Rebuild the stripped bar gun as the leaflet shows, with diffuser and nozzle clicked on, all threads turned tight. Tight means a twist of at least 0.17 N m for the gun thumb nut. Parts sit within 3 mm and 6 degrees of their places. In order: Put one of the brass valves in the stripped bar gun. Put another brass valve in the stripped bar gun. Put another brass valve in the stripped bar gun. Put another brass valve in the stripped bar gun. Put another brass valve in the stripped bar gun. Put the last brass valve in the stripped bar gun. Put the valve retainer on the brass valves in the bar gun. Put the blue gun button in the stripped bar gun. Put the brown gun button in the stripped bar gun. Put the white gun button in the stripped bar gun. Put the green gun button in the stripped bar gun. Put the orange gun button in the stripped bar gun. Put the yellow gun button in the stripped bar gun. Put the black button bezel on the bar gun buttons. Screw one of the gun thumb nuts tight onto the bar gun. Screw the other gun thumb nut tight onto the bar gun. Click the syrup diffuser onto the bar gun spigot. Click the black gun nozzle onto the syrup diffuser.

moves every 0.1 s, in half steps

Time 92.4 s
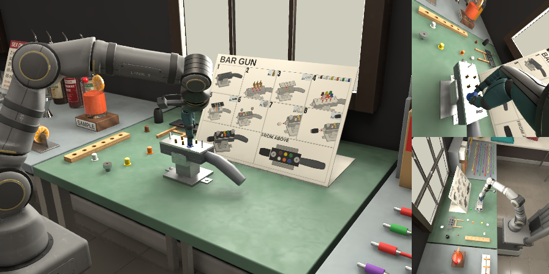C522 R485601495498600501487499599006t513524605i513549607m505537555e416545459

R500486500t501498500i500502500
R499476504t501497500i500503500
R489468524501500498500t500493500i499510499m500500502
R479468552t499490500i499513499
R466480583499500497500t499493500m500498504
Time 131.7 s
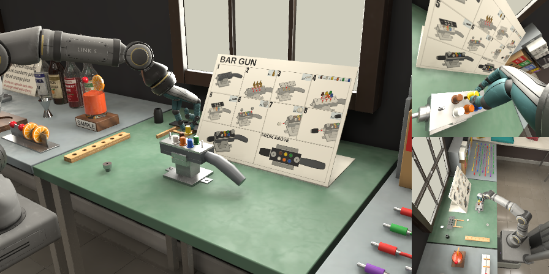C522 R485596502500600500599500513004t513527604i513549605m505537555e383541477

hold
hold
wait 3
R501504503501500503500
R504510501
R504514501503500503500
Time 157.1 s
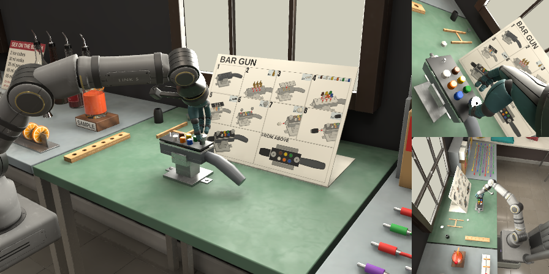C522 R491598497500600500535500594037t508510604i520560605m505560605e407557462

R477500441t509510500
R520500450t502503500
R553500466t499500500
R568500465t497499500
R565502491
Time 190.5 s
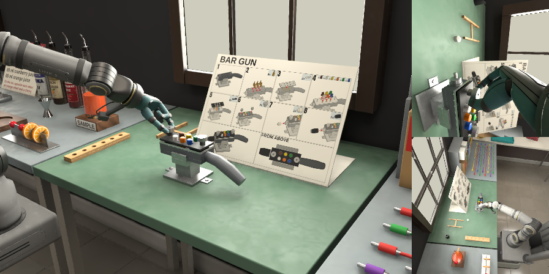C522 R471599509560577479535499594014t512521604i513558605m506537553e363538478

Ri500505500m500499505
Rm500499506
Ri500502500m500499506
Rm499500505
hold
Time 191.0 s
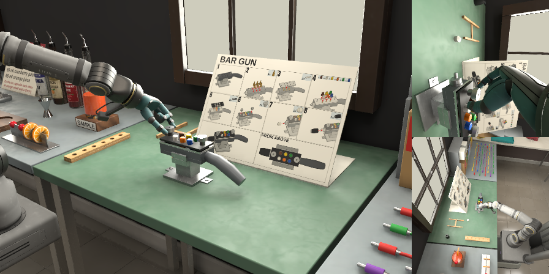C522 R471599508560577479535499594022t512515604i513563605m506536560e363538478

R502498501501500503500
R504498501505500515500
R506496500511500527500
R507496498514500539500
R508494496516500544500
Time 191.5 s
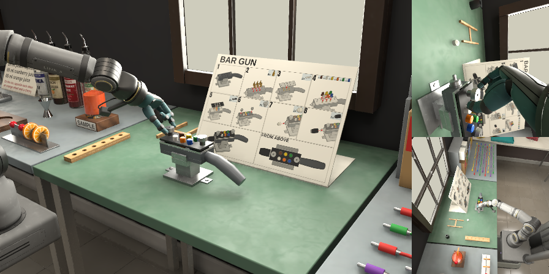C522 R471599509553583482535498594022t512515604i513563605m505536562e367538477

R508496496515500546500
R508496496515500546500
R508496496515500546500
R508496496515498546500
R508496496515500546500e573524469
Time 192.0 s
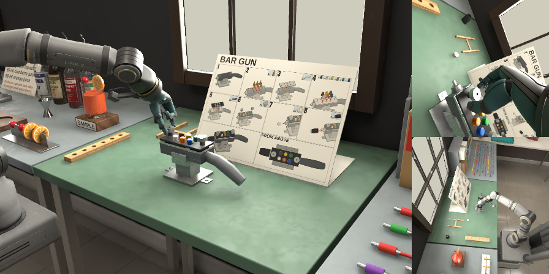C522 R472598508520598493535499594022t512515604i513563605m505536562e380540472

R507498498514500543500
R505498498510500531500
hold
hold
hold
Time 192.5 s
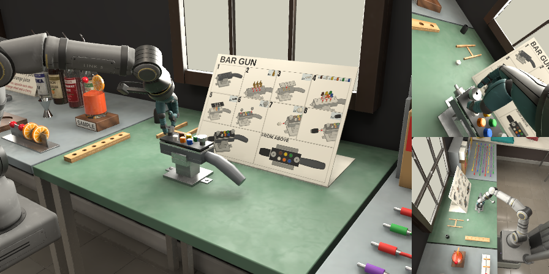C522 R472598508500600500534500594022t512515604i513563605m505536562e389544468

hold
hold
hold
R501500503
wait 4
Rt500497501i500504501m500500504
Rt500489501i502512501m500503518
Rt500481500i505520500m499521536
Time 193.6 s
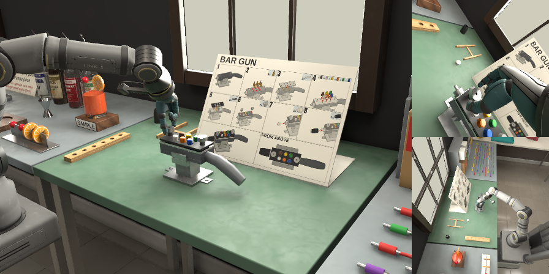C522 R472598508500600500534500594028t512511605i513569606m505536568e389544468

Rt501479498i505518498m500542536
Rt501484498i505513498m500543524
Ri503507498m501532507
Rt500497499m501518501
hold
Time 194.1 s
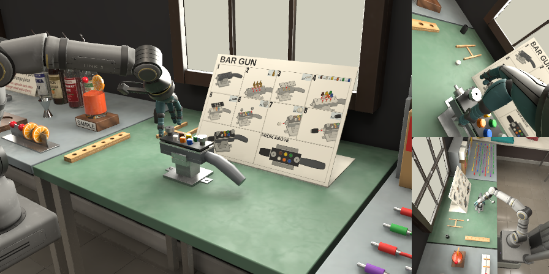C522 R472598508500600500534500594081t513490603i520589604m505585605e389544468

hold
Rt500509501i500492501m500494500
Rt500514501i500486501m500489499
Rt500515501i500486501m500489500
Rt500513500i500488500m500488500
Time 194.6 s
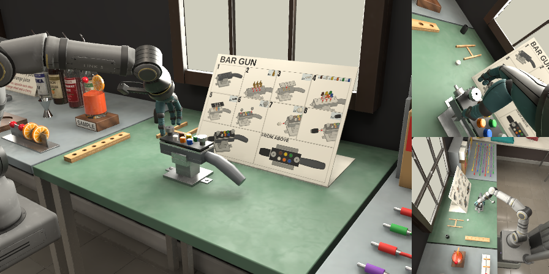C522 R472598508500600500534500594063t513502604i520576605m505579605e389544468

Rt500513500i500488500m500488500
Rt500506500i500489500m500488500
Rt500505500i500495500m500495500
Rt500504500i500497500m500495500
Rt500499500i500499500m501500500
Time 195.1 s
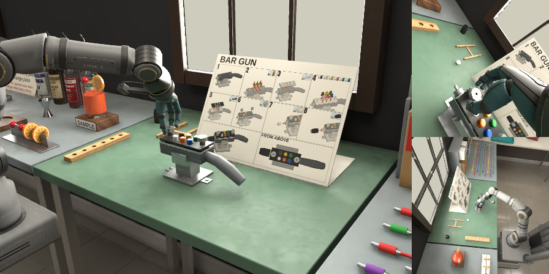C522 R472598508500600500534500594039t513513604i520564605m505566605e389544468

Rt500503500i500497500m500497500
Rt500499500i501500500m501500500
Rt500505500i500498500m500498500
Rt500501500i500501500
hold
Ri500501500
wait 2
R496500488t500501500i500499500
R494500475t500507499i500497499m500497499
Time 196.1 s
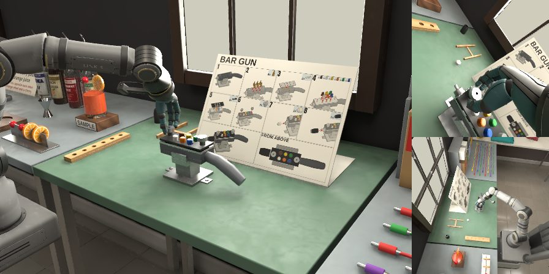C522 R472598508500600500534500594034t513516605i520563605m505563605e389544468

R512500462t500502500i500498500m500498500
R534500465t500506499i500497499m500497499
R548500502t501512497i499491498m500492498
R544502548t501518495i498484497m500490497
R507500562
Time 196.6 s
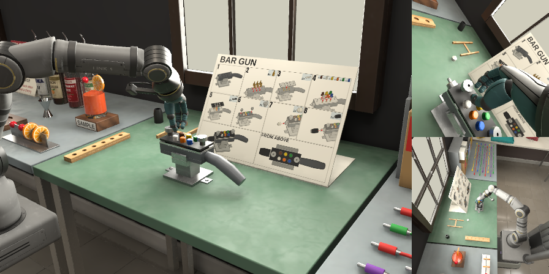C522 R478598508500600500534500594009t514533601i519554603m505554603e394546467

R470500549t499488503i500504502m500505502
R444498533
R433500527t500482504
R432502488t507481504
R439500444t512478505
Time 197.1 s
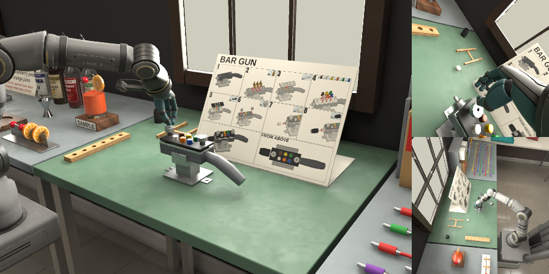C522 R468598513500600500534500594019t508528602i520560606m506560605e387543470

R481502427t508474505
R530502451t505492501
R560502469t502502500
R568502471t501506500
R566504507m498495499
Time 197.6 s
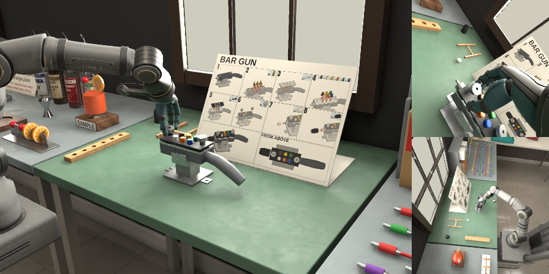C522 R472598504500600500534500594037t513515605i521565606m506564606e389544468

R551502548i499495499m499496499
R509502563i500496499m500499500
R468500548
R443500535
R435498528t501501500i500501500
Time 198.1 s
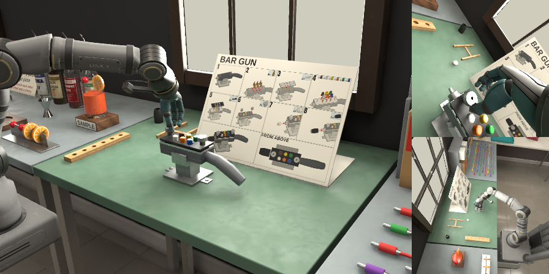C522 R474598511500600500535500594033t506514604i520560605m505561605e391545469

R436498494t508504500
R449498454t510510500
R493500438
R531502454t500502500
R558502468t499500500
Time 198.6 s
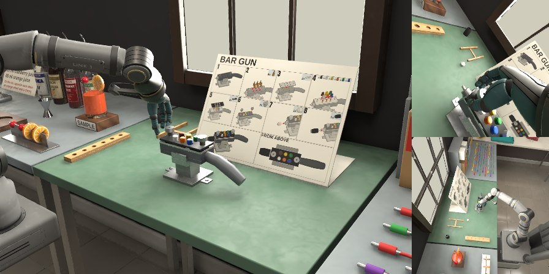C522 R468598506500600500534500594032t514519605i520561605m507566606e384542470

R568502469
R564502504m498492498
R551502546i498493500m499494499
R512502562t499500500i498492500m500499500
R470500549i500498500
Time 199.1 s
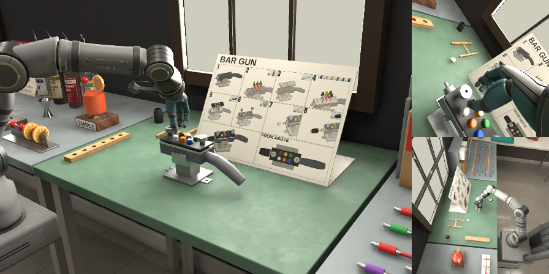C522 R477598510500600500534500594029t513518605i520560606m505560605e395547469

R443498535
R435498528
R436500494t508503500
R449500454t511510500
R490500439
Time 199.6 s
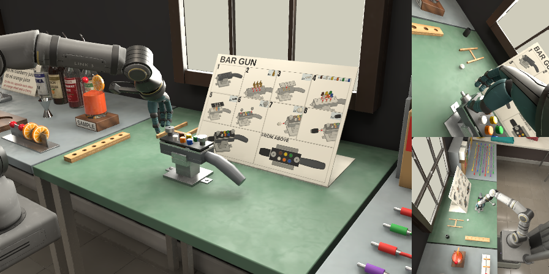C522 R466598509501600500534500594030t513518604i520560606m505560605e384541471

R531500454t501502500
R558500468t499500500
R571502468e563530474
R564502504t499499500m498491498
R551502546i498493499
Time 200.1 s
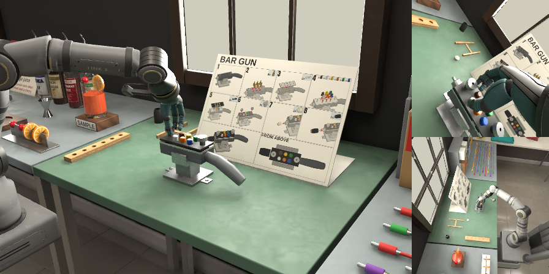C522 R476598504500600500534500594031t513518604i521564606m505560605e392545467

R510502561i498492499m500499500
R470500549i499498500
R443500535m500501500
R434498529i500501500
R436500494t508504500
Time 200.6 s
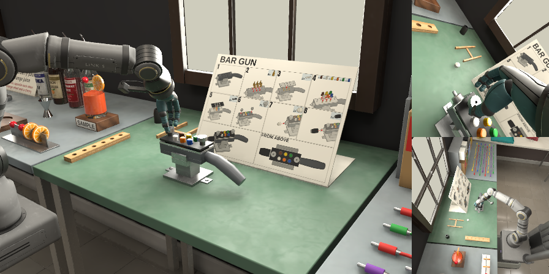C522 R470598513500600500534500594038t507510605i520560605m505560605e389544470

R449500454t511510500
R491500437t504507500
R531500454t500502500
R558500468t499500500
R571502468t499499500
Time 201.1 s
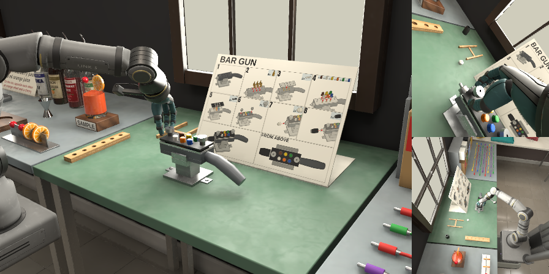C522 R469598506500600500534500594033t514519604i520561605m507568606e387543469

R564502504t499499500m498492499
R551502546i498493499m499494499
R510502561i499492499m500499500
R470500549i500498500
R443498535
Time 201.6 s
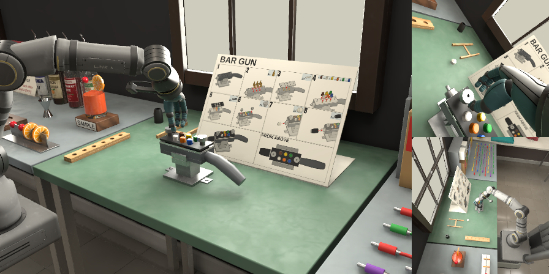C522 R475598511500600500534500594030t508517604i520560605m505560605e394546469

R437498535i500501500
R450500533t508503500
Rt511510500
Rt506509499
R499500502t501503500
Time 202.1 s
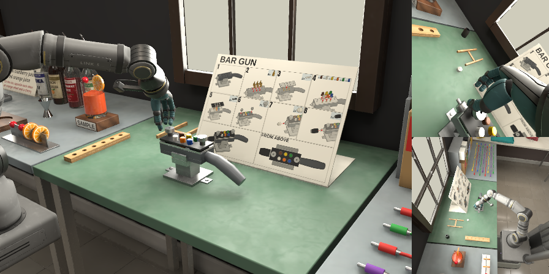C522 R468598516500600500534500594028t515519604i520560605m505560605e386542471

Rt498500500
hold
R492500480
R479500441
R487500425
R517498440
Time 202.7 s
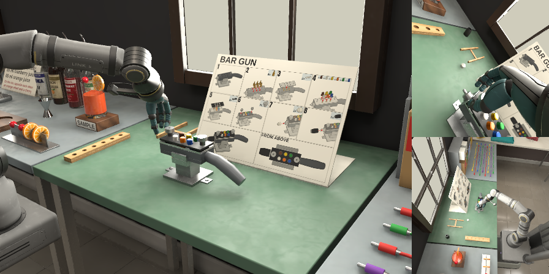C522 R466598507501600500534500594029t513518604i520560605m505560605e383541471

R550500463
R568500465
R570502483
R562502529m499492498
R532502558i498490499m500497499
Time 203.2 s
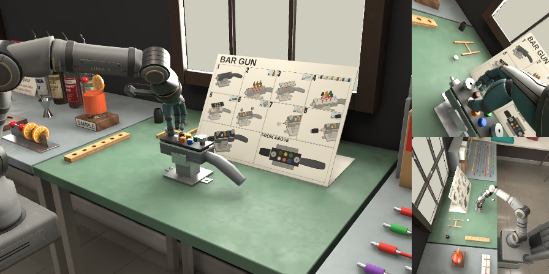C522 R476598504500600500534500594031t513518604i520563605m505561605e393546468

R488500557i499496500m500499500
R454500539i500499500m500501500
R437498535i500501500
R433500514m500501500
R438500471t510506500
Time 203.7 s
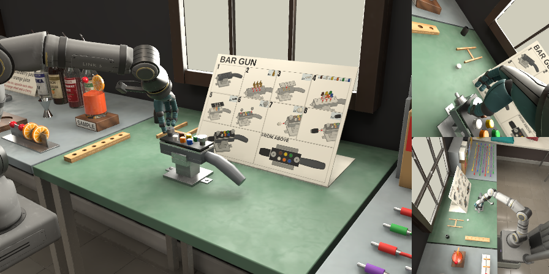C522 R468598513500600500534500594035t509513604i520560605m505561605e388543471

R470500442t509510500
R513500445t503503500
R547500464t499501500
R566502464t498499500e561528473
R567502484m498493499
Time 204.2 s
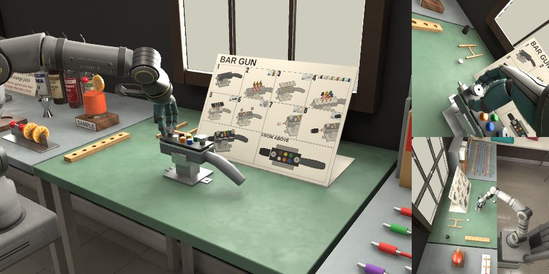C522 R472598505500600500533500594035t513518604i521568606m506565606e388543469

R563502527i499496500m499491499
R532502558i498490499m500497499
R488500557i500496500m501500500
R454498539i500499500m500501500
R437498533i500501500
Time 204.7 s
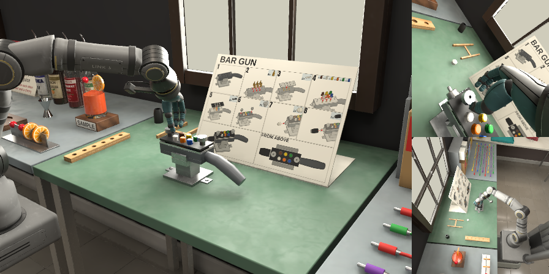C522 R474599511500600500535500594033t506515604i520560605m505560605e393545469

R436498513i500501500m500501500
R438498471t509507500
R470500442t508510500
R513502445t502504500
R547502464t499501500
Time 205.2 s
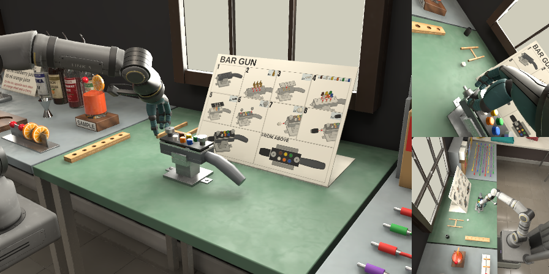C522 R467598506500600500534500594031t514519604i520561605m507565606e383541470

R566502464t498499500
R567502484m498493499
R563502527m498491499
R532502558i498490499m499497499
R488500557m501500500
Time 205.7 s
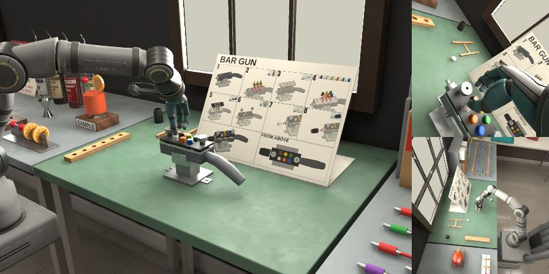C522 R478599509500600500534500594029t513518604i520560605m505559605e395547469

R453498541i500499500m501501500
R437498535
R436500513t505501500i500501500m500501500
R438500471t510507500
R470500442t509511500
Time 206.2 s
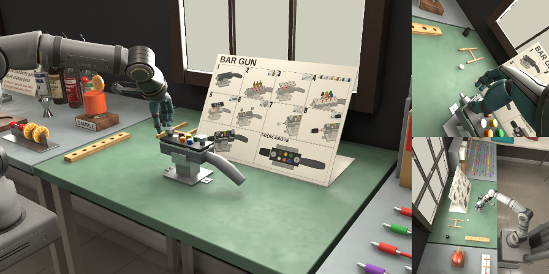C522 R466599511501600500534500594031t513517604i520560605m506561605e385542471

R513500445t502504500
R548500462t499501500
R566502464t498499500m499498500
R567502484m498493499
R563502527m498491499
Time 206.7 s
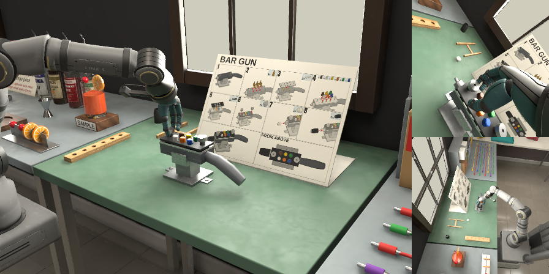C522 R475599504500600500534500594033t513519604i521566606m505561605e391544468

R532502558i498491499m500497499
R488500557m501500500
R453498541i500499500m500501500
R437498533m500501500
R434498512
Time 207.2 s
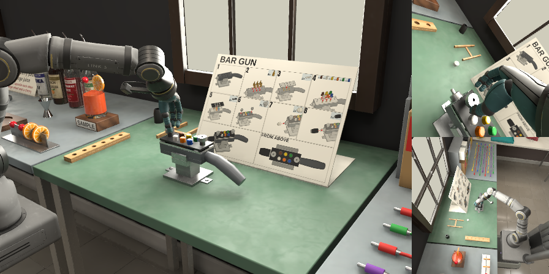C522 R473599512500600500535500594035t504512604i520560605m505560605e390544471

R438500471t510507500i500501500
R469500444t509511500
R513500445t502503500
R548500462
R566502464t498499500e561526473
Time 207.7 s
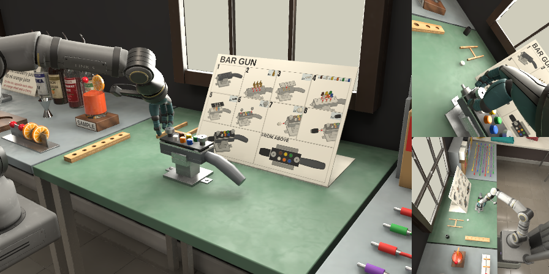C522 R469598506500600500533500594033t514519604i520561605m507568606e385542470

R570502483m498494499
R565502526i499497500m498491498
R535502555i497491499m499496499
R488500557m500499500
R461500524i500499500m500501501
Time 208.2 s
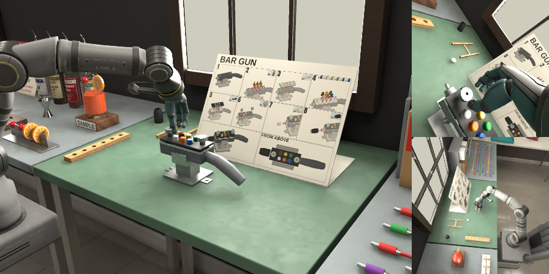C522 R476599511500600500534500594029t511518604i519560605m505560605e395546469

R460500492
R471502481t505500500
Rt506502500
Rt505502500
Rt501501500
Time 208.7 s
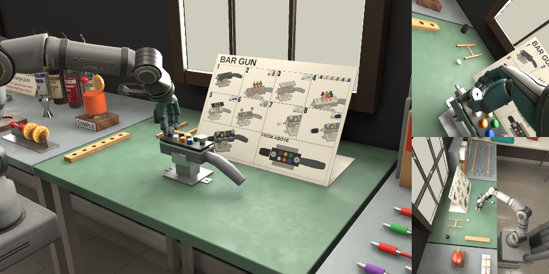C522 R472599508500600500534500594029t514518604i520560605m505561606e389543469

hold
Rt499500500
R502500501500498500500t499499500i500501500
R502500501500480500500
R500500500500464500500
R501500498500464500500
hold
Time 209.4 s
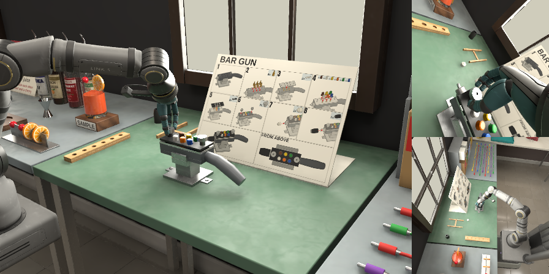C522 R472599508500600500519500598031t513518604i520561605m505561606e393545468

hold
hold
hold
Rt500504500i500495500m500494500
hold
Rt500504500i500495500m500494499
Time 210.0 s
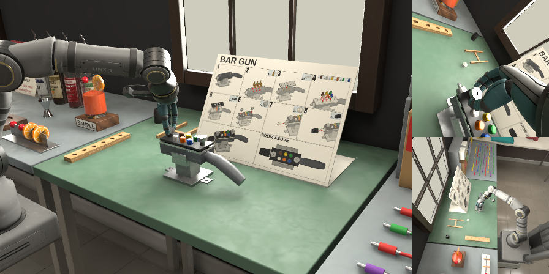C522 R472599508500600500517500599024t513520604i520558605m505556606e394546468

Rt500504500i500495500m500494499
Ri500495500m500499500
Rt500499500i500495500
Rt500505499i500498499m500497499
Rt501514496i499495498m500492497
Rt501517495i498493497m500491496
hold
Rt501516495i499492497m499491496
Ri499492498
R502498501500512500500
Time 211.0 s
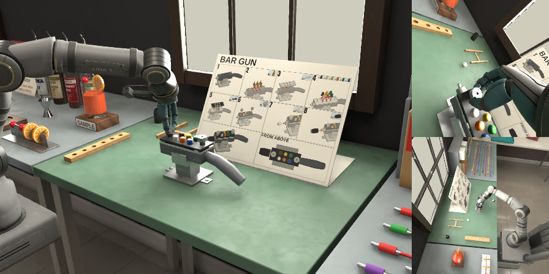C522 R472599508500600500517500599017t513524604i520553605m505553605e394546468

R502498501500534500500
R502500501500554500500
R500500500500564500500t501518494i499492497m500490496
R502500501500568500500t503520493i499491497m500488495
R502498501500570500500t505523492i498490497m500487495
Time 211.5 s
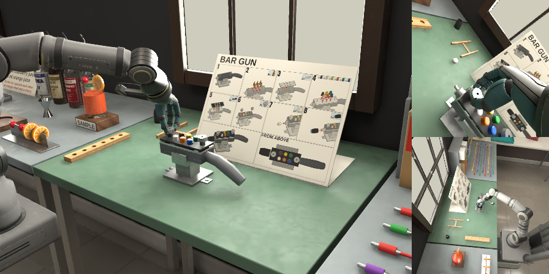C522 R472599508500600500548500588016t510524604i521552605m505554605e385542471

R502498501500570500500
R503498499500572500500t508522492
R503498499500564500500t510522492m499487494
R503498499500548500500
R503498499500534500500
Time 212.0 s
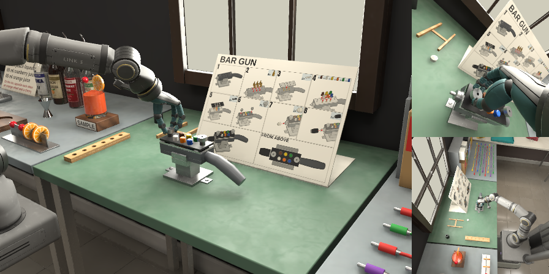C522 R472599509500600500582500557015t508525604i521551605m505554605e377539475

R503498499500528500500
R503498499500526500500t512522492i497491496
R503498499500524500500
R503500499498524499500
R503500497498524499500
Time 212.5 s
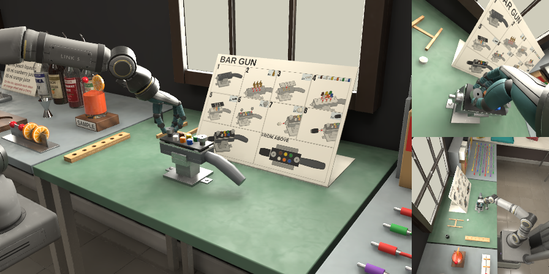C522 R472599509500600501590500543015t508525604i520551605m505554605e375539476

R501500496500526500500t513523491
R502500501500494500500
hold
hold
hold
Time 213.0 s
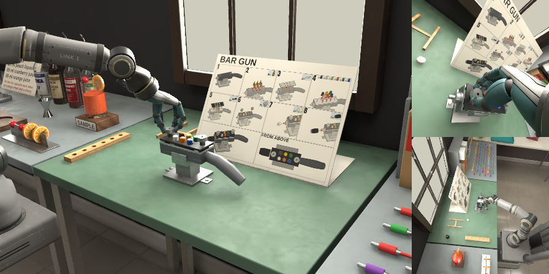C522 R472599509500600500591500541015t511524604i520551605m504554605e374539476

hold
R502498501t507514496i498494498m500492497
Rt501503500i500499500m500499500
R502496501t500499500i500501500m500501500
Rt500499500i500502500m500501500
R500496500t501499500i500502500m500502500
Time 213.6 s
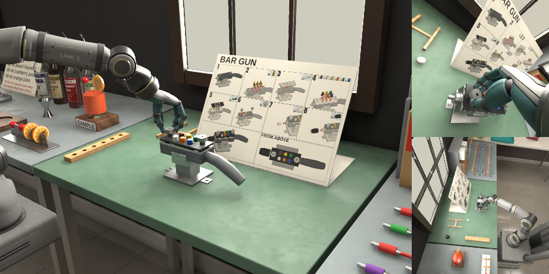C522 R472599509500600500591500541020t510522604i521553605m504555606e374539476

R500494500t501499500i500502500m500503500
R500486500t501494500i500508500m500507500
R499480504t501491500i499511500m501509500
R495482526499492502500t501493500
R489492554499482504500t501496500
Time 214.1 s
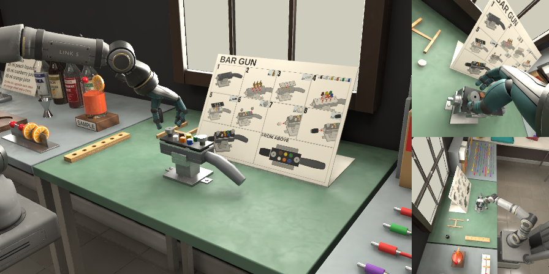C522 R471596511500600500590500543038t512514605i520565605m505565606e374539476

R483518583499472504500
R481544601499468502500
R476564613501466503500
R475572616502464501500
R476576615502464501500
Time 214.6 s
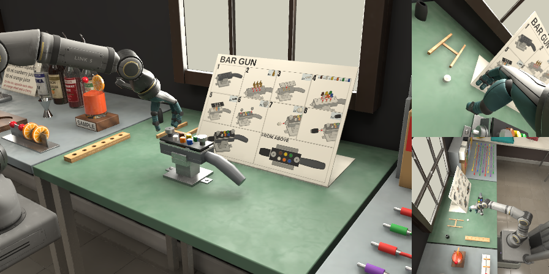C522 R467606532498600499578502562040t512513605i520566605m505565606e381540478

R478578609501462498500
R483578588501464496500
R488574564503468497500
R493552536503478499500
hold
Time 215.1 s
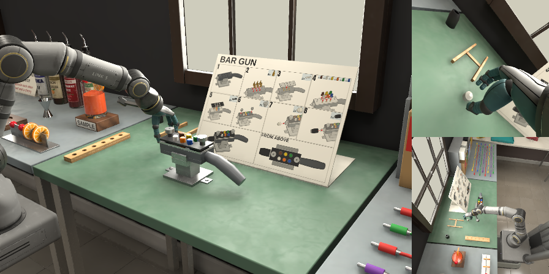C522 R464620547499600500562500578040t512513605i520566605m505565606e391545480

hold
hold
hold
R500512500t500506500i500495500m500494499
R500524500
R500532500t500506500m500495500
